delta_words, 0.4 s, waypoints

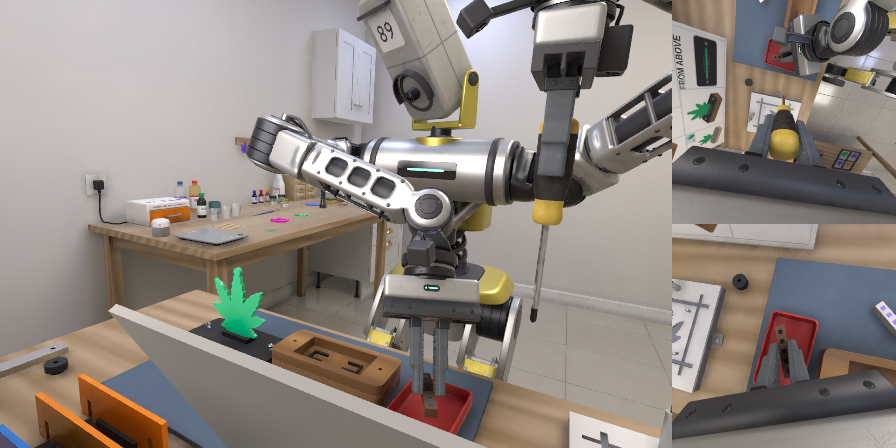R 114 258 405, -6 86 -50, -99 0 13, 13. L 206 3 373, 0 100 1, 51 -1 86, 29. Base. Camera 314, 1 18 98, 100 -3 0

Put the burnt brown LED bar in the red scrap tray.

R down 25 away 1 close 13 L right 0 close 10
